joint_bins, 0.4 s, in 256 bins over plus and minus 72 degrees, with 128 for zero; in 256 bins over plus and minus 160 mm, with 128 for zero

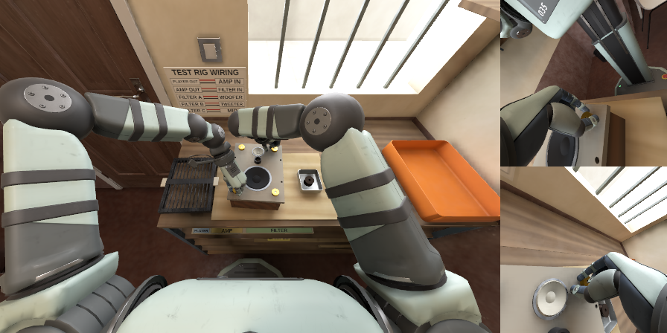R joints 118 -13 41 73 70 -14 39, 574 -72 124, 1 0 -100, 64 -77 0, 4, tips 12 28 105, 13 52 105, 6 36 62, -8 34 55. L joints 123 18 41 103 16 -52 -127, 383 54 122, -2 0 -100, 73 68 -1, 3, tips 20 -29 103, 13 -53 104, 6 -37 54, -8 -35 48. Torso joints 753. Base. Head 0 55. Camera 126 4 635, 57 0 -82, 0 -100 0

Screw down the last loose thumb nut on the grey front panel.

128 128 128 127 128 127 128 14 128 128 128 128 128 128 128 128 128 128 128 128 128 128 128 128 128 127 128 0 131 126 128 128 129 128 128 128 128 128 127 127 128 128 128 128 128 128
